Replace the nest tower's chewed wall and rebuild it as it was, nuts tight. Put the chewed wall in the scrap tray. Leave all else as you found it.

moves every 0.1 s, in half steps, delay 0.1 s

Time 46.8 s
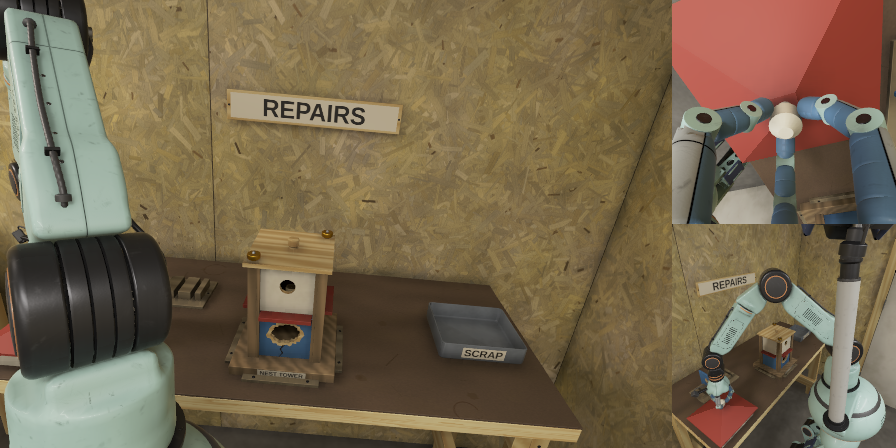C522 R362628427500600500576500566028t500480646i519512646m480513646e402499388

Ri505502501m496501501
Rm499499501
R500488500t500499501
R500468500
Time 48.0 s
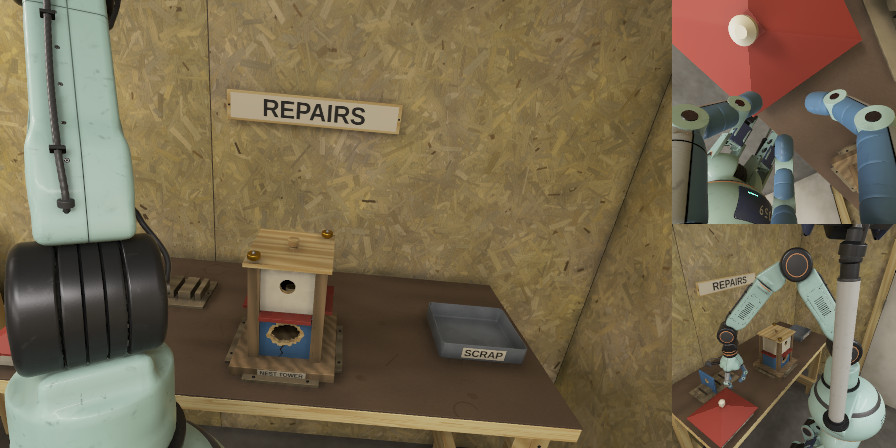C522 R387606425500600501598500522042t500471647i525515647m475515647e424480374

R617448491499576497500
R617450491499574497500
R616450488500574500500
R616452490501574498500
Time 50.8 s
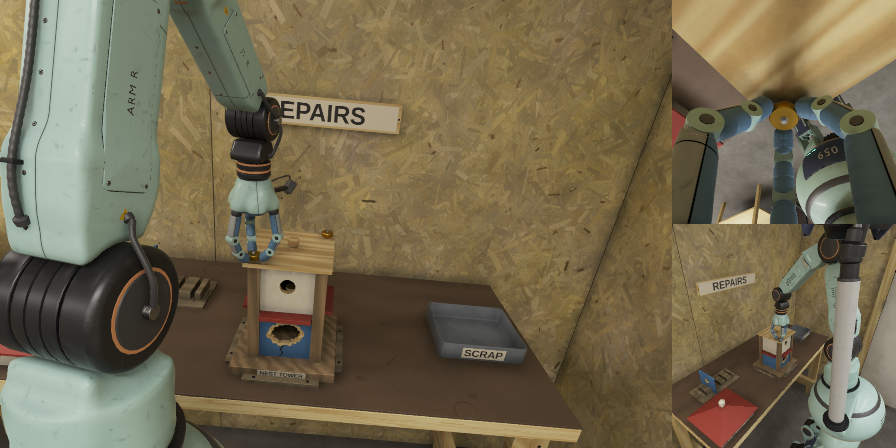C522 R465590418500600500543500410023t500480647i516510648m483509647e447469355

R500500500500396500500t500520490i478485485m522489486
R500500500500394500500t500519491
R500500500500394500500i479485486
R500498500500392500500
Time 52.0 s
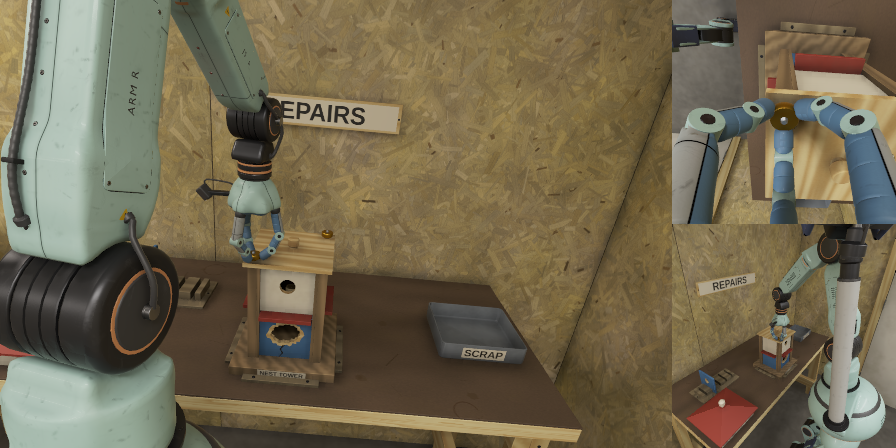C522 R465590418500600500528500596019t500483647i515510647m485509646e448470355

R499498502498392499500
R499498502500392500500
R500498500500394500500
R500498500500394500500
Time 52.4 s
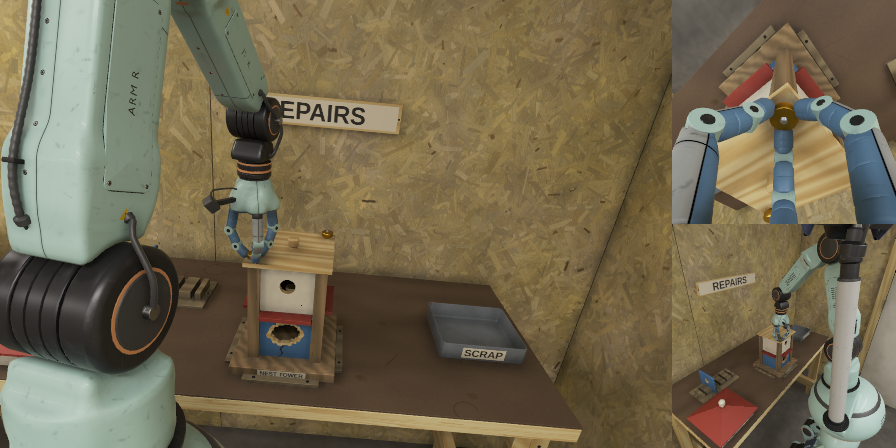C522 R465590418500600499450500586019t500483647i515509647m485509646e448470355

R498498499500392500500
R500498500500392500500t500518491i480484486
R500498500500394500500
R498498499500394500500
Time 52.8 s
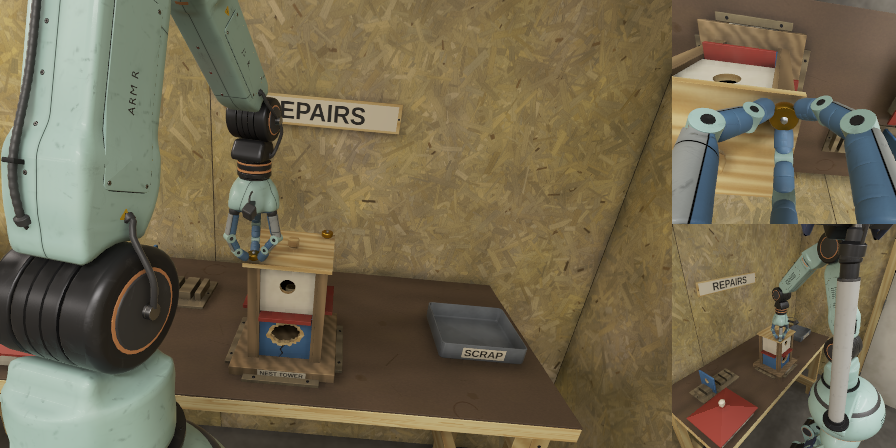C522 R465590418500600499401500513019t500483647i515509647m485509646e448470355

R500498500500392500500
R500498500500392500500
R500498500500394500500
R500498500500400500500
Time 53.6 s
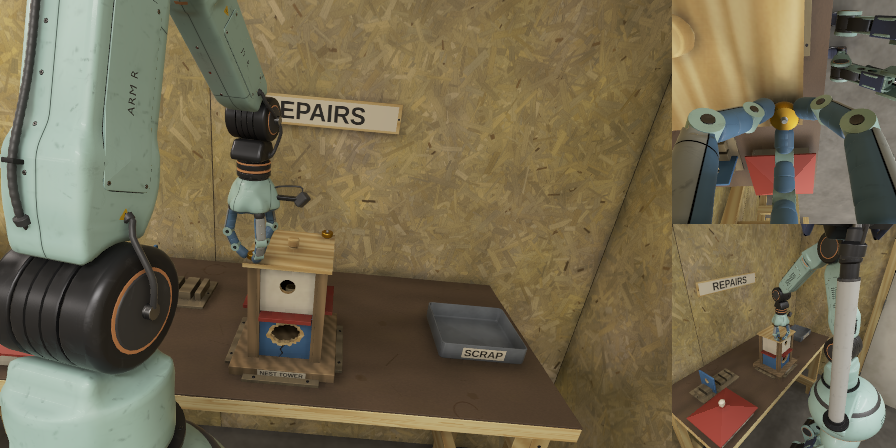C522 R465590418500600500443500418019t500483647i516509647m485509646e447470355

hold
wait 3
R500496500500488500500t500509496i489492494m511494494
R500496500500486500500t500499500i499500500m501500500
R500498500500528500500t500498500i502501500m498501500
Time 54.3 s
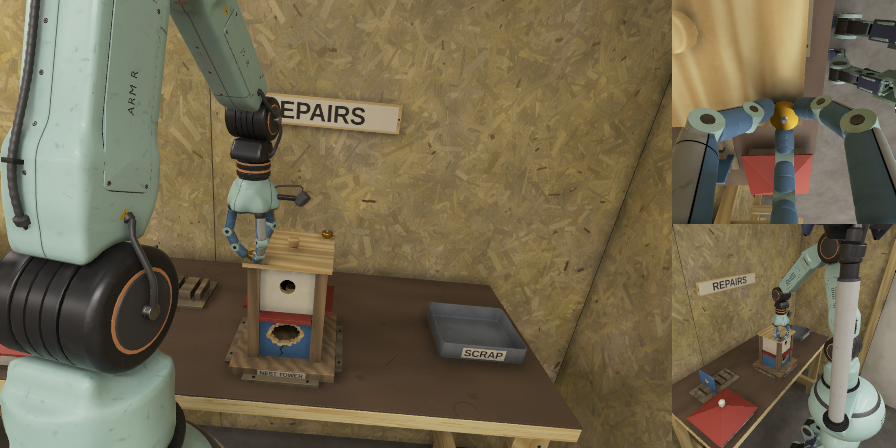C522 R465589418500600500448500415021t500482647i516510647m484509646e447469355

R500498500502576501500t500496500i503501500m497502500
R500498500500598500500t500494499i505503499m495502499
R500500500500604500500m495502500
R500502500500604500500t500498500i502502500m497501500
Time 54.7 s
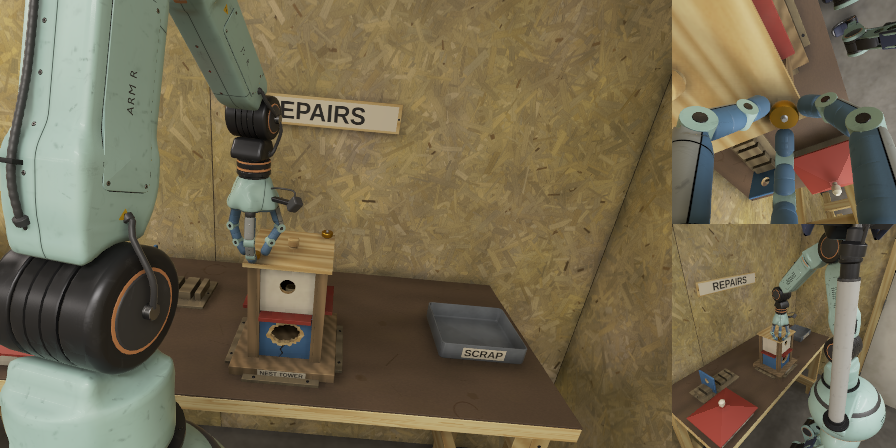C522 R465589418500600500406500466032t500476646i521512647m480512646e447469355

R501500498500602500500
R500500500500602500500
R500500500500604500500
R500500500500604500500
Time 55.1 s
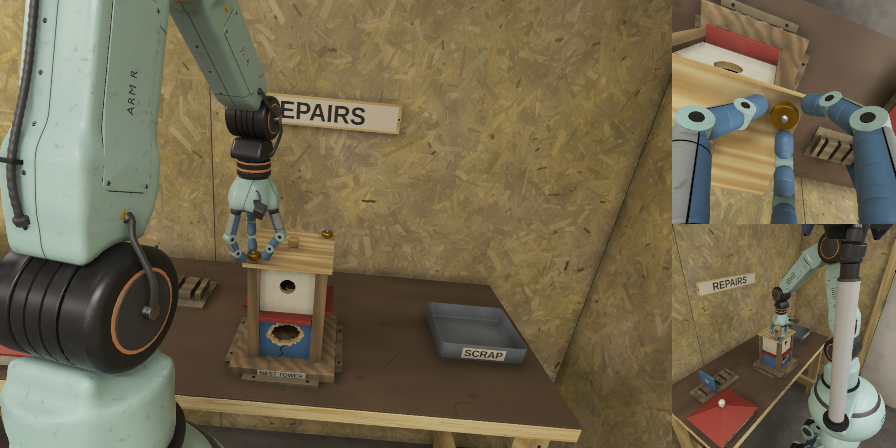C522 R465589418500600499414501551033t500476647i522513647m479512646e447469355

R500500500500604500500
R500500500500604500500
R500500500500604500500
R500500500500604500500
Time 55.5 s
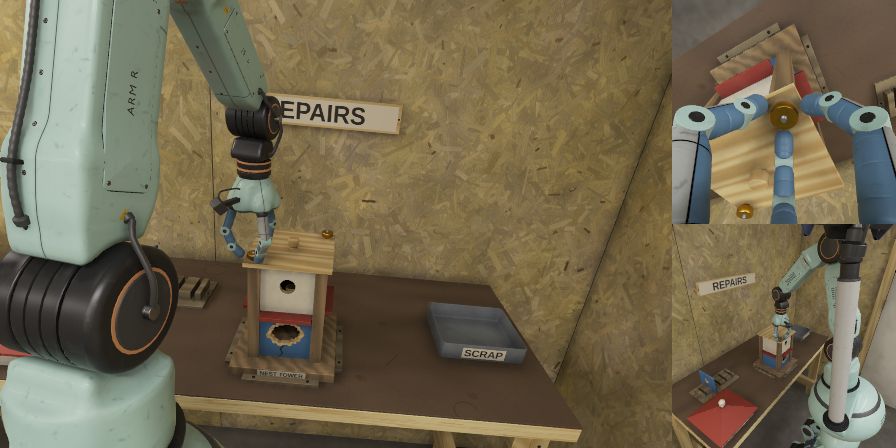C522 R465589418500600499466501594033t500476647i521513647m479512646e447470355

R500500500502604501500
R500500500502602501500
R500500500500602500500
R500500500500604500500
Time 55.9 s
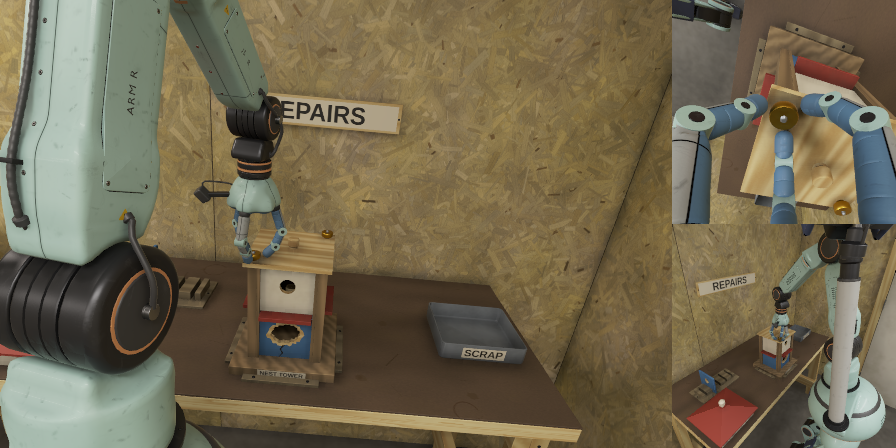C522 R465589418500600500542500591033t500476647i521513647m479512646e447469355

R500500500500604500500
R500500500500602500500
R500500500500602500500
R500500500500602500500
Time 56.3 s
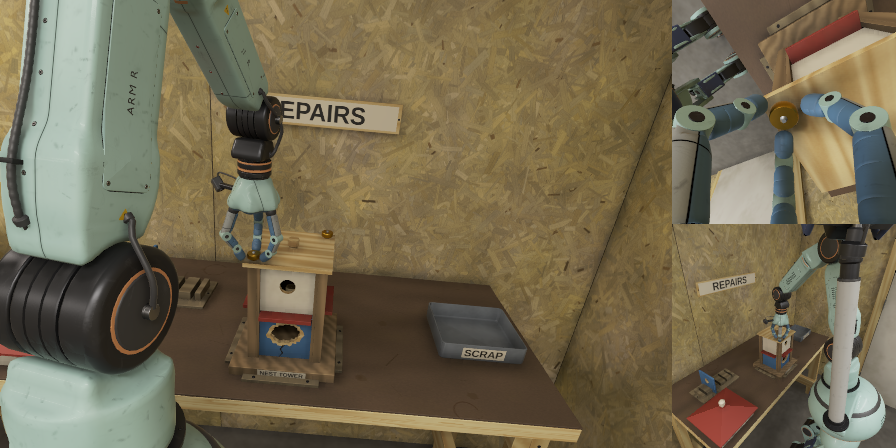C522 R465589418500600500594500534033t500476647i521513647m479512646e447469355

R500500500500604500500
R500500500500602500500
R500500500500602500500
R500500500500604500500
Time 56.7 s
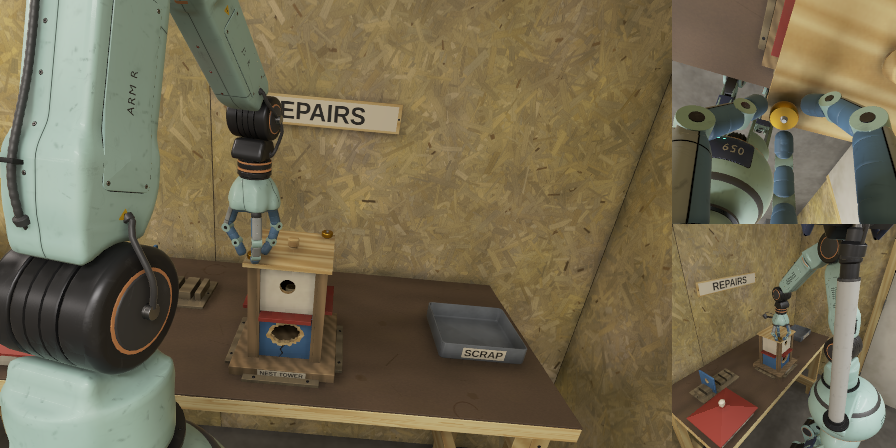C522 R465589418500600500590500457033t500476647i521513647m479512646e447469355

R500500500501604498500
R498500499501604498500
R498500499500594500500
R500500500500560500500
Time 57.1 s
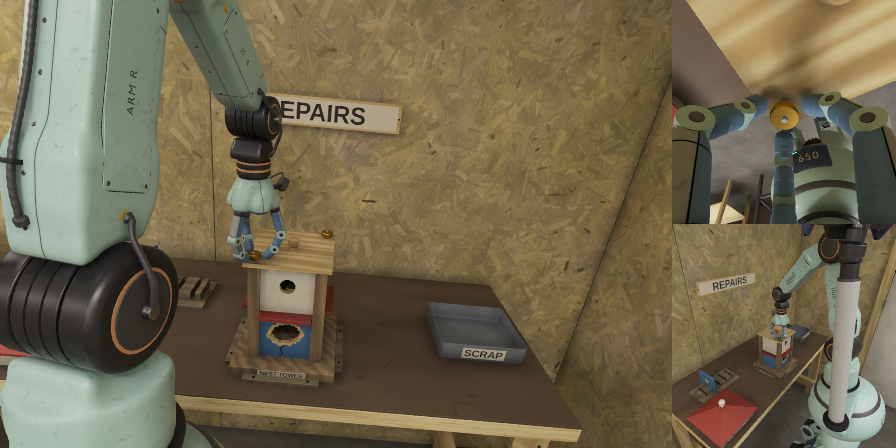C522 R465589418500600500535500406033t500476647i521513647m479512646e447469354

R502500501500520500500
R500500500
hold
R500500500500500500500
hold
R500500500500514500500t500505500i495497500m504498500
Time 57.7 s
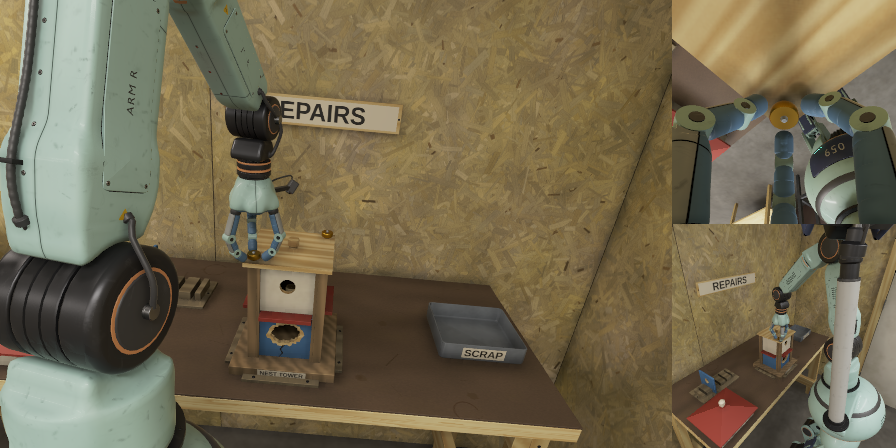C522 R465589418500600500526500404033t500476647i521513647m479512646e447469354

R500500500500540500500
R500500500500550500500t500505500i495497500
R500502500500540500500t500505500i495497499m504498500
R500502500500500500500t500501500i499499500
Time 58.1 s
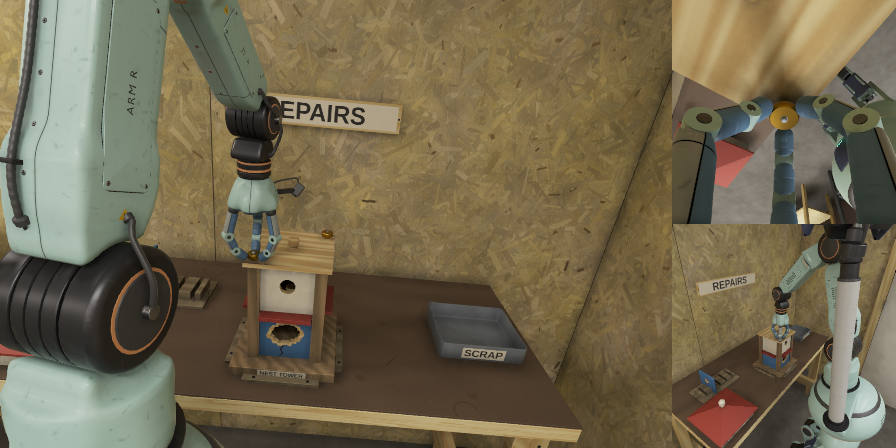C522 R465589418500600500497500400023t500481647i517509647m483510647e447469355

R500500500500442500500t500501499i498499499m500499500
R498500499500404500500t500506497i492496496m506496497
R500500500500392500500t500511495i487492493m512494494
R500500500500392500500t500515493i482489490m517492491
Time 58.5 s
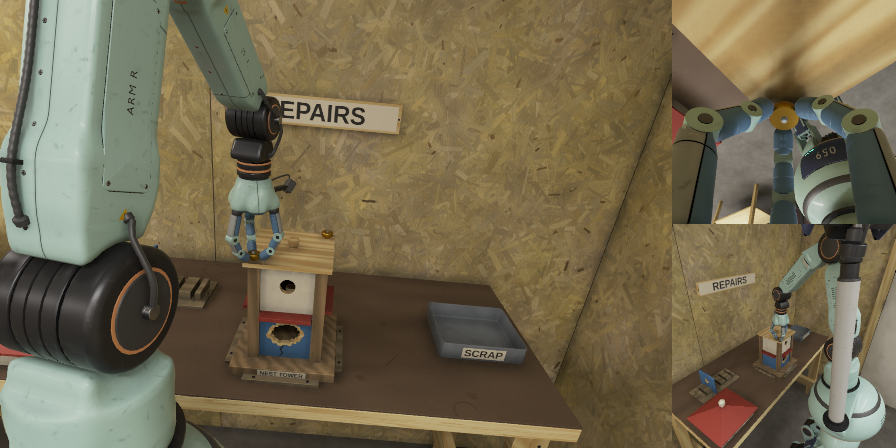C522 R465589418500600500554500416021t500482646i516510647m483509646e447469355

R500500500500394500500t500514494i483489491
R500500500500394500500t500513494i484489491
R500500500500392500500
R500500500500390500500
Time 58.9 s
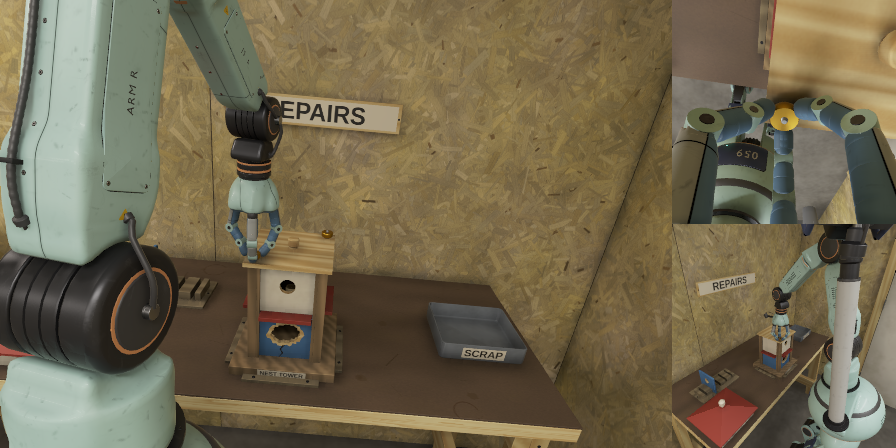C522 R465589418500600500598500482020t500483646i515509646m484509646e447469355

R500498500500392500500
R500498500500392500500
R500500500500390500500
R500500500498392499500
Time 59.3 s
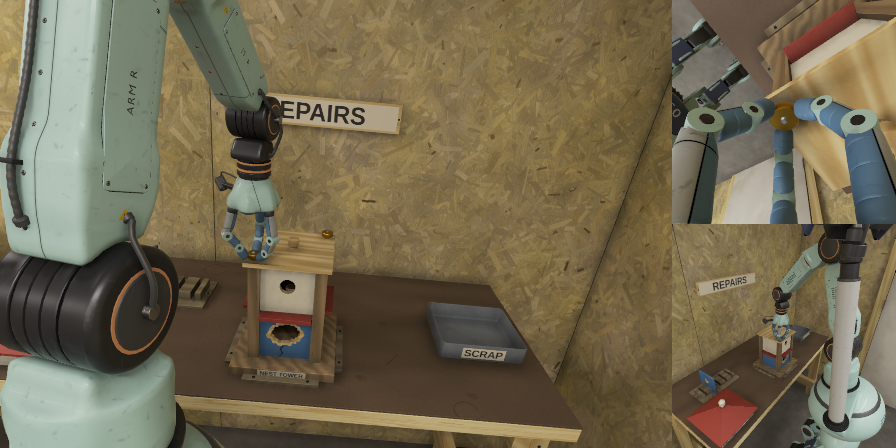C522 R465589418500600500580500560020t500483646i515509646m484509646e447469354

R500498500498392499500
R500498500500394500500
R500500500500392500500
R500500500500392500500
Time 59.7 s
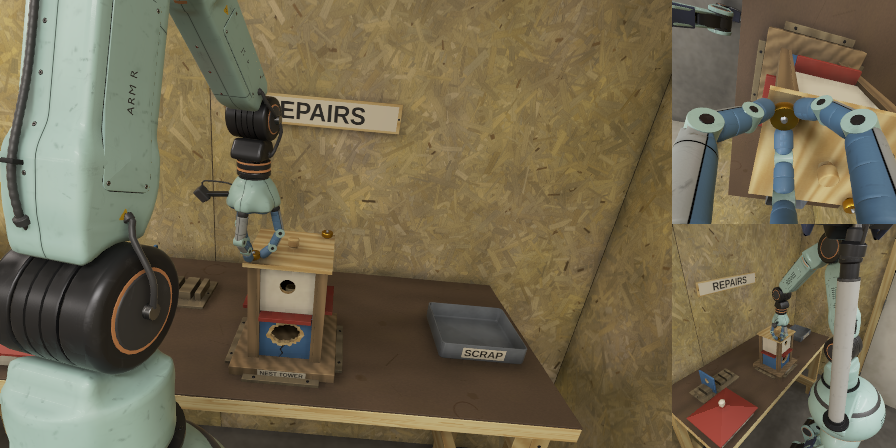C522 R465589418500600500512500599020t500483646i515509646m484509646e447469354

R500498500500390500500
R500498500498392499500
R499500502498392499500
R499500502500392500500
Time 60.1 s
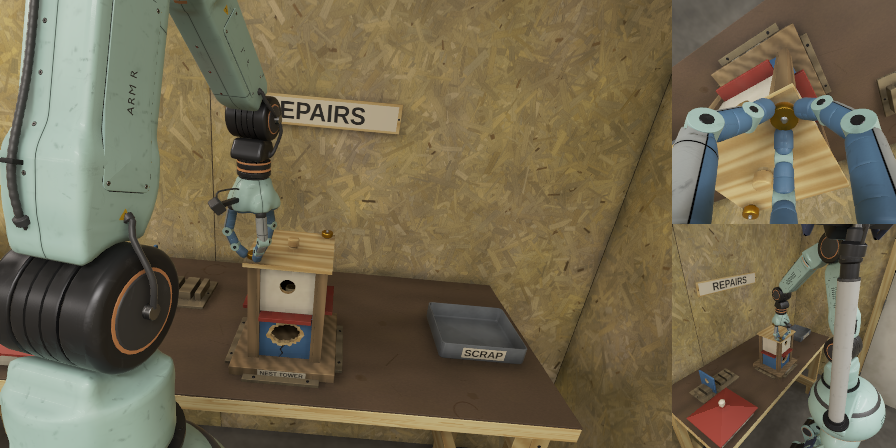C522 R465589418500600499435501576020t500482646i515509646m484509646e447469355

R500498500500392500500
R500498500500390500500i485489491m516493491
R499500502500392500500
R500498500500392500500
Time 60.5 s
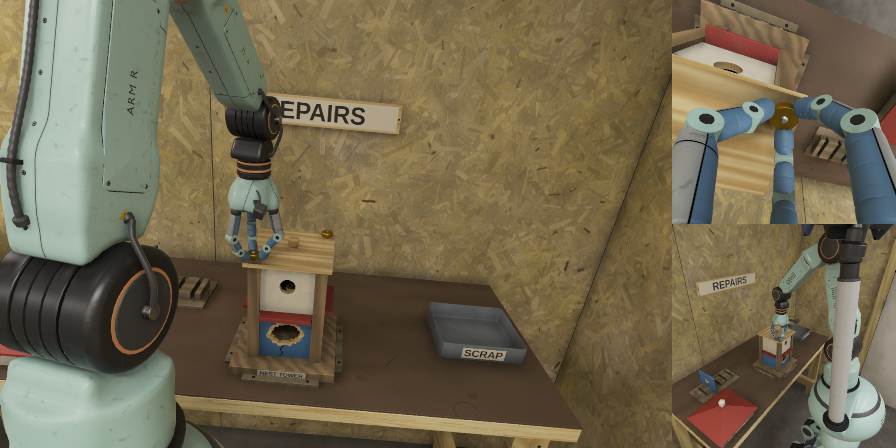C522 R465589418500600500400500493020t500482646i516508646m485509646e447469355

R498498499500392500500
R498500499500392500500
R500498500500392500500
R500498500500418500500
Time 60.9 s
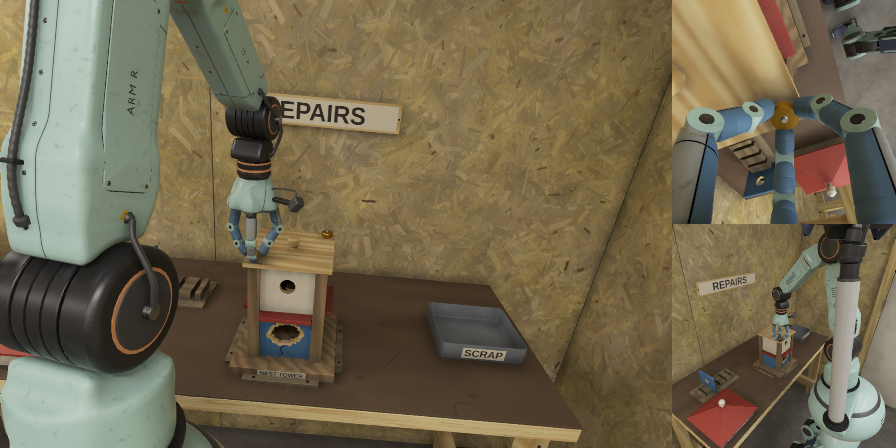C522 R465589418500600500430500429020t500482646i516508646m485509646e447469354

R500498500500462500500
R500498500500490500500
hold
hold
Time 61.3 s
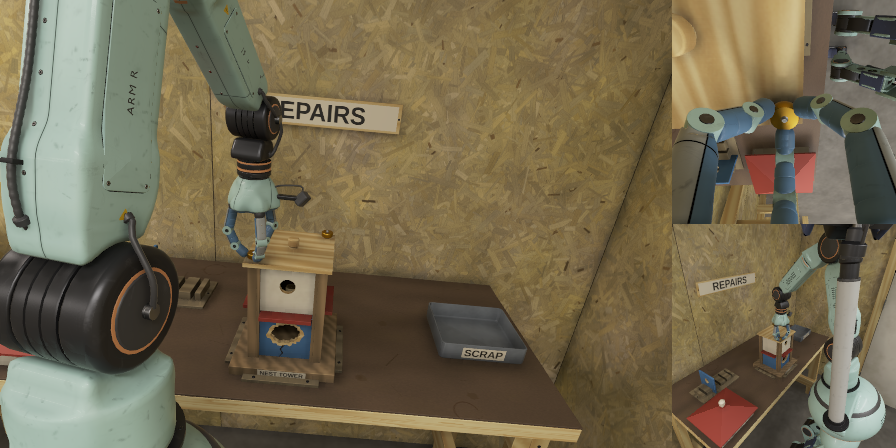C522 R465589418500600500443500418020t500482646i516508647m485510646e447469355

R500500500500488500500t500507497i491495496m507496496
R500500500500486500500t500501500i499500500m501500500
R500498500500528500500t500498500i502501500m498501500
R498500499500578500500t500496500i504501500m497502500
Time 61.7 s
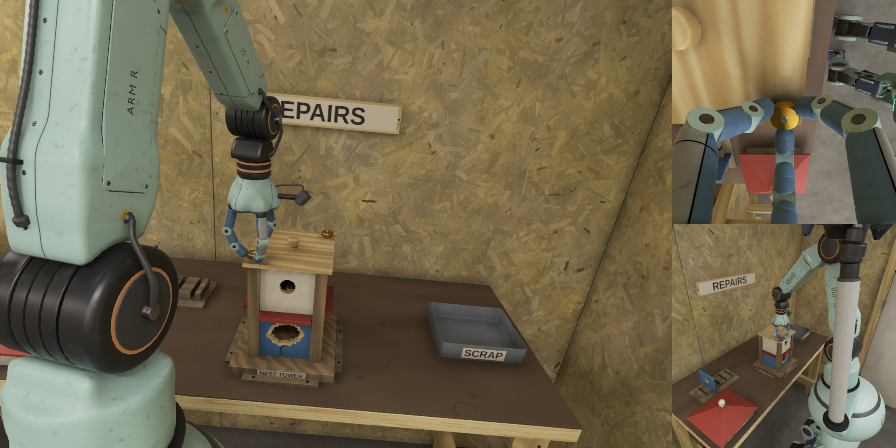C522 R465589418500600500440500420023t500481647i518509647m484511646e447469354

R498500499500600500500t500496500i503502500m496502500
R500500500500602500500t500497500i502502500m498501500
R500500500500602500500t500498500i502502500
R500500500500604500500m499500500
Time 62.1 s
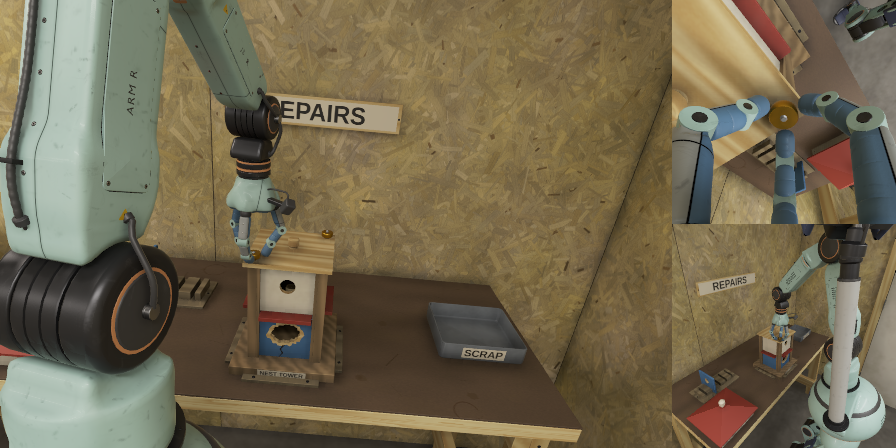C522 R465589418500600500401500484030t500477647i521511647m481512646e447469354

R500500500500604500500t500499500
R500500500500604500500i500501500m498500501
R500500500500604500500
R500500500500602500500
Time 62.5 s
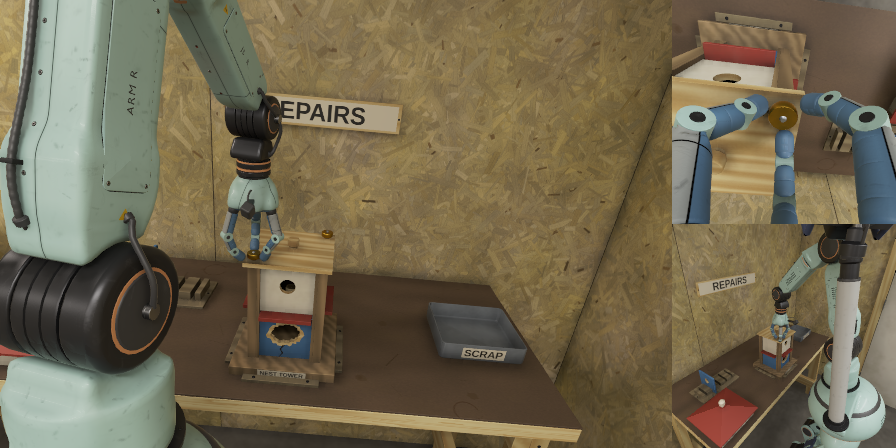C522 R465589418500600499419500559032t500476647i521512647m479512647e447469355

R500500500500604500500
R500500500500604500500
R500500500500602500500
R500500500500604500500
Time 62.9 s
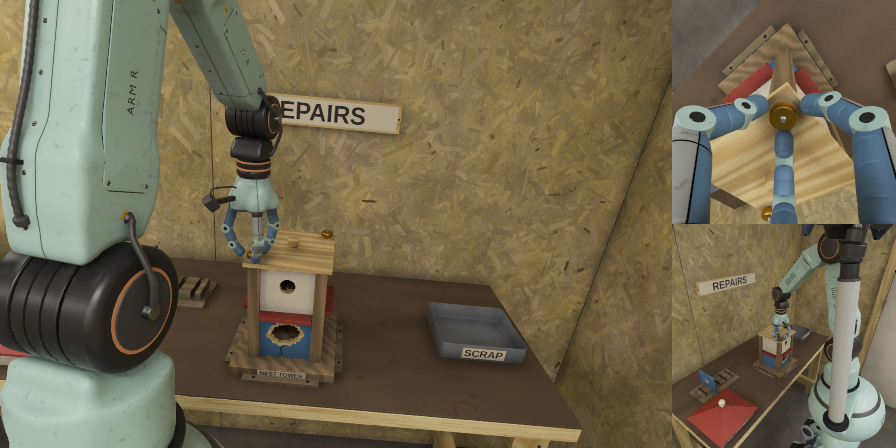C522 R465589418500600499485501599033t500476647i521512647m479512647e447469355

R502500501500602500500
R502500501500602500500
R500500500500604500500
R498500499500604500500
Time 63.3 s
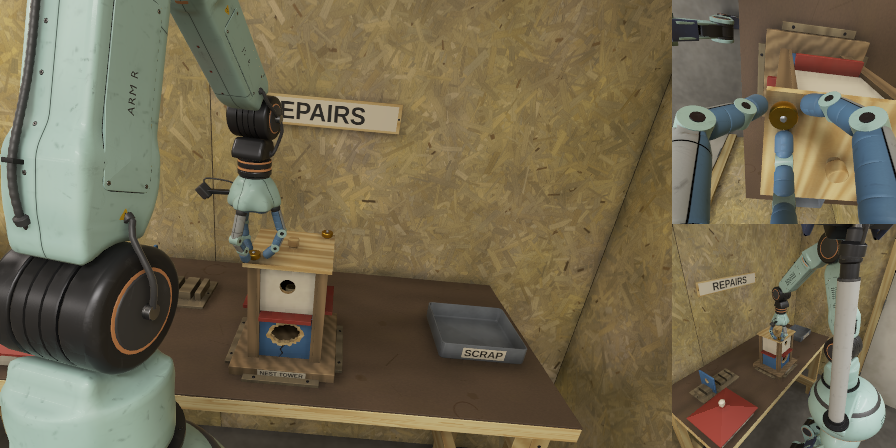C522 R465589418500600499560501580033t500476647i521512647m479512647e448470355

R500500500501602498500
R500500500501602498500
R500500500502602501500
R500500500502604501500
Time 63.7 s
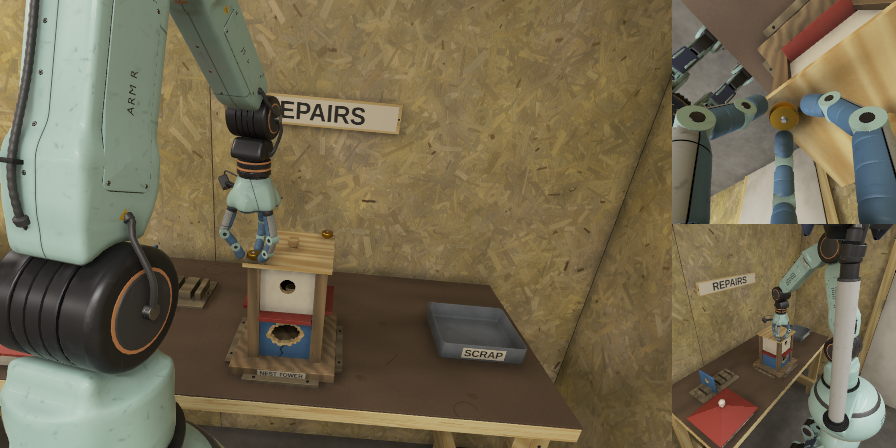C522 R465589418500600500599500514033t500476647i521512647m479512647e447469354

R501500498500602500500
R500500500500602500500
R500500500500604500500
R500500500500604500500
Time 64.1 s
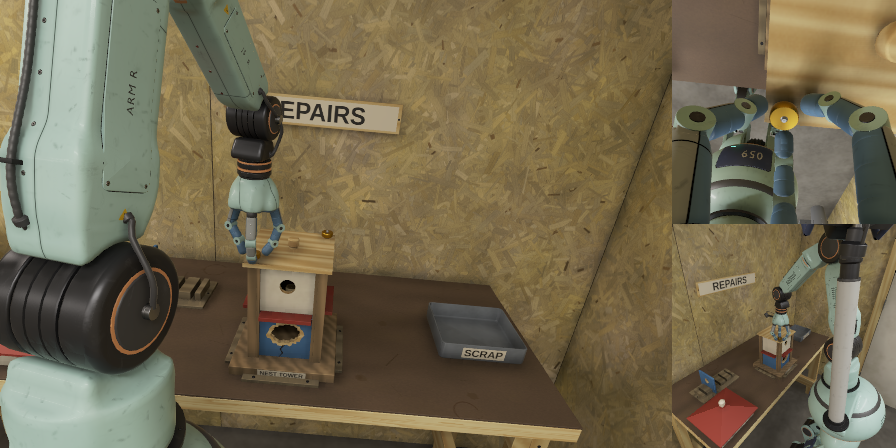C522 R465589418500600500580500440033t500476647i521512647m479512647e447469354

R500500500500602500500
R500500500500596500500
R500500500500558500500
R500500500500522500500
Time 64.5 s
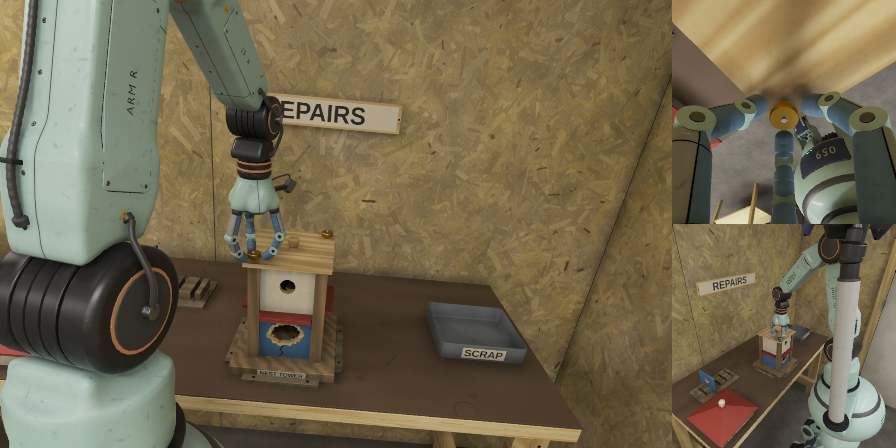C522 R465589418500600500527500404033t500476647i521512647m479512647e447469354

hold
hold
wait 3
R500502500
hold
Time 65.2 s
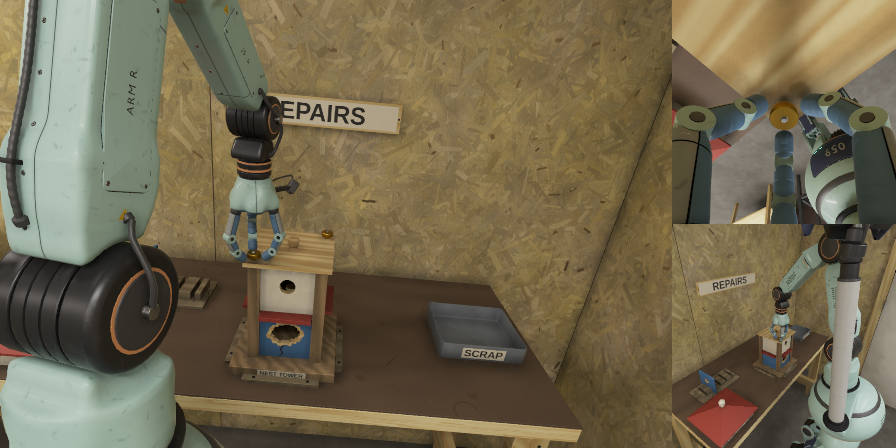C522 R465589418500600500526500404033t500476647i521512647m479512647e447469354

hold
hold
R500500500500526500500t500505500i495497500m505497500
R500500500500552500500
R500500500500550500500t500505500i495497500m505497500
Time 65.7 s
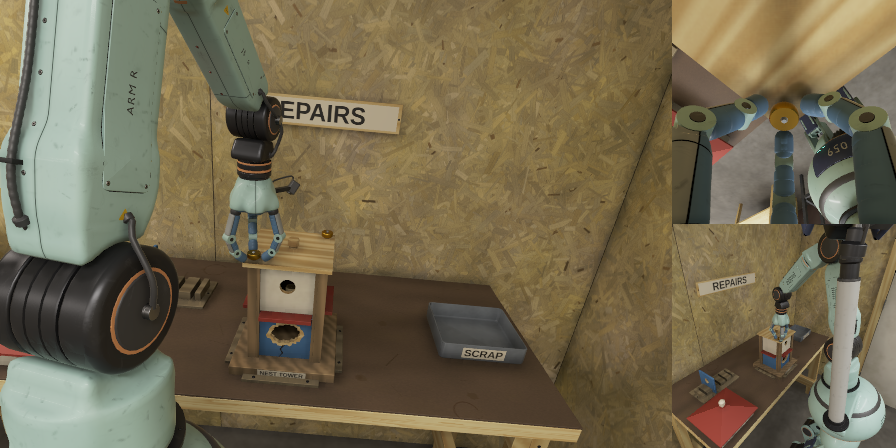C522 R465589418500600500513500401028t500478647i519511647m481511647e447469354

R500500500500524500500t500505500i495497500m505497500
R500500500500470500500t500501499i497499499m502499499
R500500500500418500500t500506497i491496496m508495496
R500502500500398500500t500511495i486492492m514492492
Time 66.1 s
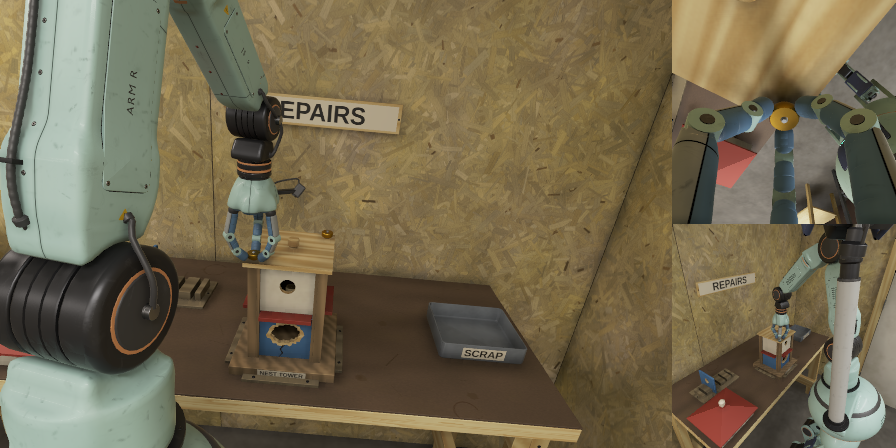C522 R465589418500600500516500401023t500481647i516510648m483509647e447469354

R500500500500394500500t500513494i483489490m518491490
R498500499500390500500
R500500500500390500500i485490491
R500498500500390500500
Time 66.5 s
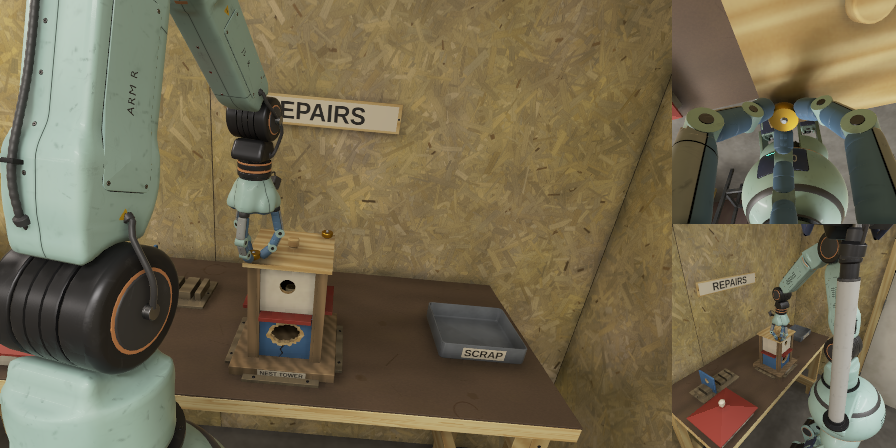C522 R465589418500600500589500453020t500482646i515509647m484509646e447469355

R500498500500394500500i484490491
R500500500500392500500
R500500500500392500500
R500498500500392500500
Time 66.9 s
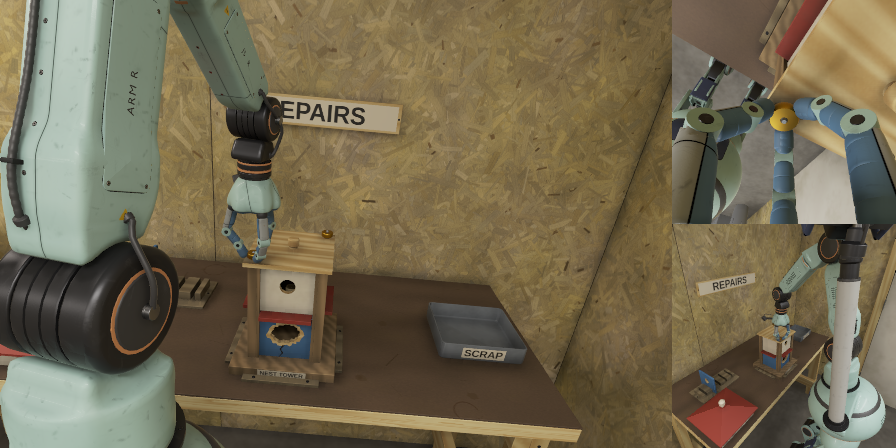C522 R465589418500600500597500522020t500482646i515509647m484509646e447469355

R500498500500392500500
R500500500500390500500
R500498500500392500500
R500498500500392500500
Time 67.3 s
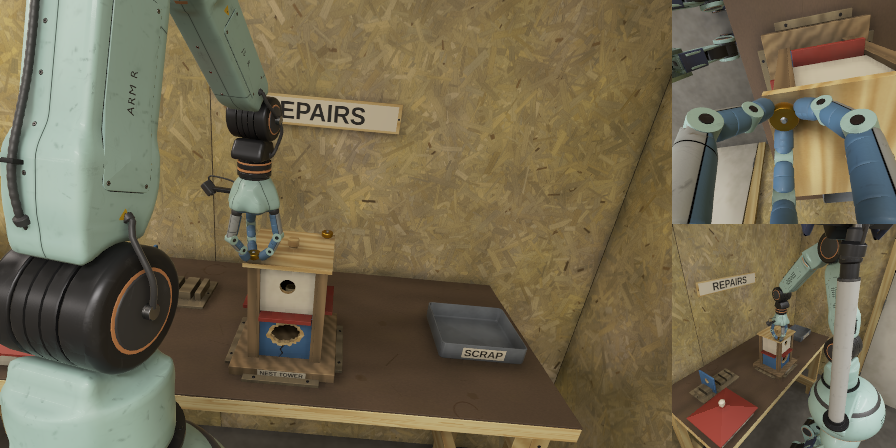C522 R465589418500600500549500587020t500482646i515509647m484509646e447469355

R500500500500392500500
R500498500498392499500
R500498500498392499500
R500500500500392500500
